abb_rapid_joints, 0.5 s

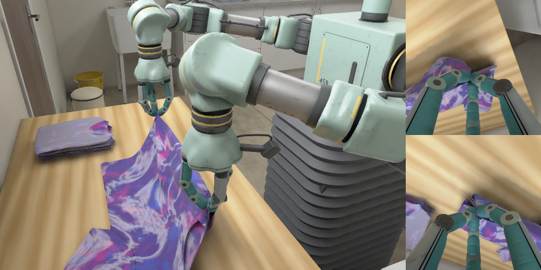R joints 99 28 -89 81 -123 119 103, 565 -160 143, 0 0 -100, 0 100 0, 0, tips 0 -3 147, 10 7 147, -7 4 147. L joints 95 37 -81 81 -134 128 89, 567 244 143, 0 0 -100, 0 100 0, 3, tips 0 3 148, 10 -7 147, -10 -7 147. Torso joints 265. Base. Camera 731 632 509, -31 -82 -49, -93 36 0
T_ROB_R: MoveAbsJ [99.3,28.4,-88.6,81.1,-123.3,119.3,102.7], vmax, fine, tool0;
T_ROB_R: g_MoveTo 0.0;
T_ROB_R: Set_thumb [0.0,-3.0,147.5];
T_ROB_R: Set_index [10.0,6.9,147.0];
T_ROB_R: Set_middle [-6.8,4.4,146.5];
T_ROB_L: MoveAbsJ [94.9,37.1,-80.9,81.2,-133.8,128.3,88.8], vmax, fine, tool0;
T_ROB_L: g_MoveTo 2.8;
T_ROB_L: Set_thumb [0.0,3.3,147.5];
T_ROB_L: Set_index [9.9,-7.3,146.8];
T_ROB_L: Set_middle [-10.4,-7.1,146.8];
Set_torso [264.6];
Set_base [0.0,0.0,0.0];

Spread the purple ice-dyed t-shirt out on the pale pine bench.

T_ROB_R: MoveAbsJ [92.9,32.4,-87.0,92.7,-125.8,115.4,111.9], vmax, fine, tool0;
T_ROB_R: g_MoveTo 26.1;
T_ROB_R: Set_thumb [0.0,20.8,131.6];
T_ROB_R: Set_index [-18.2,-10.0,125.3];
T_ROB_R: Set_middle [18.8,-10.6,125.0];
T_ROB_L: MoveAbsJ [87.3,41.5,-78.2,92.6,-135.1,124.4,97.0], vmax, fine, tool0;
T_ROB_L: g_MoveTo 23.0;
T_ROB_L: Set_thumb [0.0,-20.7,131.2];
T_ROB_L: Set_index [-17.0,9.8,125.9];
T_ROB_L: Set_middle [15.8,9.1,126.3];
